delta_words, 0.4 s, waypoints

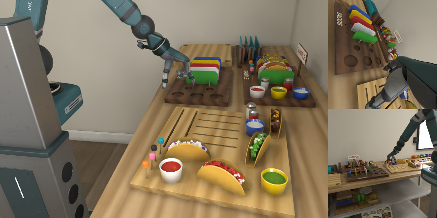R 35 378 917, 6 99 -16, 93 1 37, 70, tips 15 -12 123, 15 102 125, 6 44 74. Base. Camera 495, -3 46 89, 100 6 0

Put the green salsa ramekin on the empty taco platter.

R near 2 tipaway 0 open 1t500500500i500503499m500500500 B500500430
